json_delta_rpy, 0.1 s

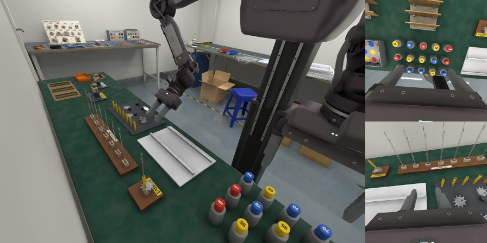R 374 -265 77, 80 2 -60, 0 -100 -4, 46. L 406 239 216, 0 0 -100, 0 -100 0, 110. Base. Camera 673 229 430, -57 -61 -54, -75 65 6

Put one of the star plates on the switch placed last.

{"right": {"position": {"x": -16.9, "y": -14.6, "z": -4.2}, "rotation": {"roll": 0.4, "pitch": -1.4, "yaw": -0.1}}}
